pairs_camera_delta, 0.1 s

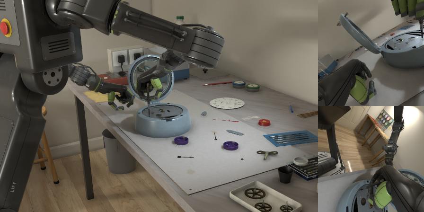R -38 -18 1382, 0 91 41, -91 -17 37, 0, tips 17 36 106, 19 53 108, 6 45 63, -10 43 55, -22 42 50. L -130 13 1583, 39 89 22, -87 44 -23, 3, tips 17 -34 107, 18 -60 107, 6 -43 74, -10 -40 66, -21 -39 59. Base. Camera 554, -4 -94 -33

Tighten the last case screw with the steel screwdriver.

R: position x=+2 y=+1 z=-1 rotation rx=+0.8 ry=+20.3 rz=+7.1 grip=+1 thumb thumb_x=+2 thumb_y=+12 thumb_z=-6 index index_x=+3 index_y=-12 index_z=-8 middle middle_x=+0 middle_y=+0 middle_z=+0 ring ring_x=+0 ring_y=+0 ring_z=+0 little little_x=+0 little_y=+0 little_z=+0 | L: position x=+0 y=+0 z=+0 grip=+1 thumb thumb_x=+0 thumb_y=+0 thumb_z=+0 index index_x=+0 index_y=+0 index_z=+0 middle middle_x=+0 middle_y=+0 middle_z=-1 ring ring_x=+0 ring_y=+0 ring_z=+0 little little_x=+0 little_y=+0 little_z=+0 | base forward=+0 left=+0 turn_left=+0.0
